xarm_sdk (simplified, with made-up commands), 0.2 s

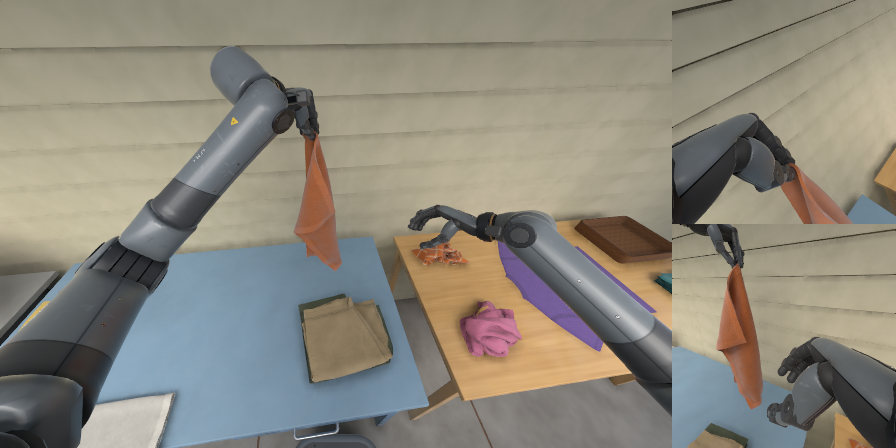R 544 -221 1266, 3 63 -78, 94 26 24, 42, tips 17 18 124, 26 76 125, 6 76 124, -15 76 121. L 694 57 1479, 33 -26 -91, -90 21 -39, 0, tips 15 -36 124, 24 -50 125, 6 -50 125, -13 -48 121. Base. Head 0 43. Camera 132 0 1687, 73 0 -68, 0 -100 0
right.set_servo_cartesian([544.5, -221.0, 1265.5, 162.5, -35.4, 115.6])
right.set_gripper_position(368)
right.move_thumb(16.9, 17.8, 123.6)
right.move_index(26.2, 75.8, 124.6)
right.move_middle(5.6, 75.9, 124.5)
right.move_ring(-15.2, 76.1, 121.5)
left.set_servo_cartesian([694.1, 57.2, 1479.0, -156.9, -9.7, -107.4])
left.set_gripper_position(0)
left.move_thumb(15.4, -36.1, 124.2)
left.move_index(23.7, -49.6, 124.6)
left.move_middle(5.6, -49.5, 125.4)
left.move_ring(-12.6, -47.8, 121.2)
base.move(0.0, 0.0, 0.0)
head.move(0.0, 43.0)

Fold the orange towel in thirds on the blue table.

right.set_servo_cartesian([556.0, -205.2, 1267.0, 164.0, -41.1, 117.4])
right.set_gripper_position(333)
right.move_thumb(16.9, 21.6, 123.5)
right.move_index(26.3, 74.1, 124.6)
right.move_middle(5.6, 74.7, 124.5)
right.move_ring(-15.3, 74.3, 121.5)
left.set_servo_cartesian([695.0, 57.4, 1478.7, -157.0, -9.7, -107.4])
left.move_thumb(20.6, -68.1, 110.0)
left.move_index(21.9, -31.0, 116.4)
left.move_middle(5.6, -39.7, 120.3)
left.move_ring(-13.0, -47.7, 121.2)
